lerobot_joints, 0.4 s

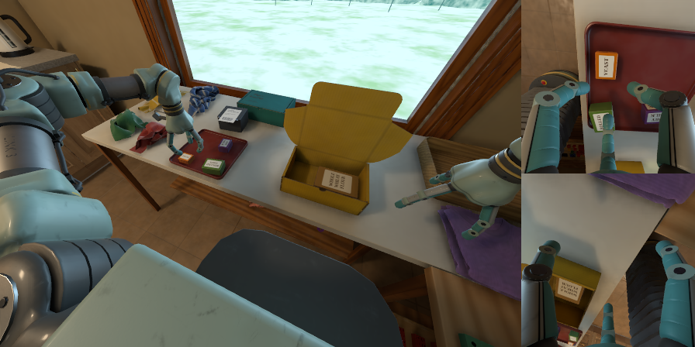R joints 97 57 -85 113 -122 110 29, 470 -274 149, 12 7 -99, -98 14 -11, 142, tips 0 -82 147, 71 41 147, -70 41 147. L joints 115 68 -124 90 -109 95 24, 467 487 83, 0 -1 -100, 83 56 0, 63, tips 0 40 146, 34 -20 147, -34 -20 147. Torso joints 259. Base. Head 23 49. Camera 97 31 521, 61 26 -75, 39 -92 0
{"right_j1.pos": 96.7, "right_j2.pos": 56.8, "right_j3.pos": -85.3, "right_j4.pos": 113.2, "right_j5.pos": -121.8, "right_j6.pos": 110.5, "right_j7.pos": 29.1, "right_grip.pos": 100, "right_thumb_x.pos": 0.0, "right_thumb_y.pos": -82.0, "right_thumb_z.pos": 146.9, "right_index_x.pos": 70.8, "right_index_y.pos": 40.9, "right_index_z.pos": 146.5, "right_middle_x.pos": -70.3, "right_middle_y.pos": 40.8, "right_middle_z.pos": 147.0, "left_j1.pos": 115.3, "left_j2.pos": 67.8, "left_j3.pos": -124.3, "left_j4.pos": 89.7, "left_j5.pos": -108.7, "left_j6.pos": 94.7, "left_j7.pos": 24.0, "left_grip.pos": 44, "left_thumb_x.pos": 0.0, "left_thumb_y.pos": 39.9, "left_thumb_z.pos": 146.4, "left_index_x.pos": 34.0, "left_index_y.pos": -19.5, "left_index_z.pos": 146.7, "left_middle_x.pos": -33.7, "left_middle_y.pos": -19.7, "left_middle_z.pos": 146.9, "t1.pos": 258.7, "forward.pos": 0.0, "left.pos": 0.0, "turn_left.pos": 0.0, "pan.pos": 23.0, "tilt.pos": 48.6}

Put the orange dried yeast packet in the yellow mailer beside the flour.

{"right_j1.pos": 96.7, "right_j2.pos": 56.8, "right_j3.pos": -85.4, "right_j4.pos": 113.1, "right_j5.pos": -121.8, "right_j6.pos": 110.5, "right_j7.pos": 29.1, "right_grip.pos": 100, "right_thumb_x.pos": 0.0, "right_thumb_y.pos": -81.9, "right_thumb_z.pos": 147.0, "right_index_x.pos": 71.2, "right_index_y.pos": 41.0, "right_index_z.pos": 146.3, "right_middle_x.pos": -70.6, "right_middle_y.pos": 41.1, "right_middle_z.pos": 146.9, "left_j1.pos": 112.7, "left_j2.pos": 70.0, "left_j3.pos": -124.8, "left_j4.pos": 85.5, "left_j5.pos": -108.5, "left_j6.pos": 91.9, "left_j7.pos": 17.4, "left_grip.pos": 45, "left_thumb_x.pos": 0.0, "left_thumb_y.pos": 39.6, "left_thumb_z.pos": 146.3, "left_index_x.pos": 34.4, "left_index_y.pos": -19.6, "left_index_z.pos": 146.7, "left_middle_x.pos": -34.0, "left_middle_y.pos": -20.0, "left_middle_z.pos": 147.0, "t1.pos": 258.7, "forward.pos": 0.0, "left.pos": 0.2, "turn_left.pos": 0.0, "pan.pos": 22.9, "tilt.pos": 48.6}
